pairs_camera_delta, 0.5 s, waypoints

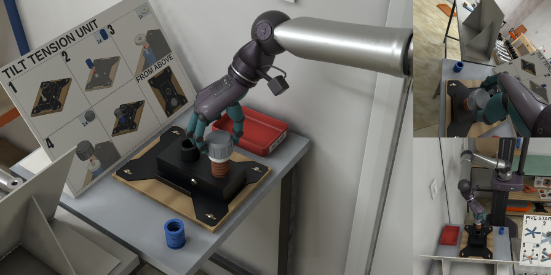R 23 8 1061, 6 76 65, -96 22 -16, 46, tips 16 15 125, 24 76 125, 6 76 125, -10 42 56, -22 41 51. Camera 819, -6 -77 -64

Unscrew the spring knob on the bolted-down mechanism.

position x=+1 y=+0 z=+0 rotation rx=-3.1 ry=-25.6 rz=-21.2 grip=-15 thumb thumb_x=-1 thumb_y=+21 thumb_z=-4 index index_x=-1 index_y=-10 index_z=-1 middle middle_x=+0 middle_y=-9 middle_z=-2 ring ring_x=+0 ring_y=+0 ring_z=+0 little little_x=+1 little_y=+0 little_z=+0
